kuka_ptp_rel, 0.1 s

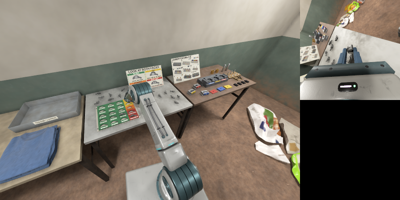R joints -11 64 3 74 -57 82 9, 637 -48 79, -12 -85 -51, -62 47 -63, 20. Torso joints 539. Base. Camera 4 130 756, 71 -18 -68, -24 -97 0

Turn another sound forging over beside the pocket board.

PTP_REL {A1 -0.25, A2 0.49, A3 0.43, A4 -0.47, A5 -0.42, A6 0.75, A7 -3.76}
GRIP(18.3)
